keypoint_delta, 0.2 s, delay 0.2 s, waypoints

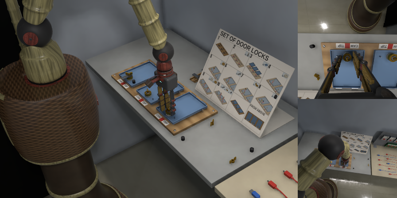R -27 1083 1347, 0 100 0, -58 0 82, 41. Base. Camera 1959, -6 61 79, 99 10 0

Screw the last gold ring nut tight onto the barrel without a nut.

R499500500527500547476500453 B500500500
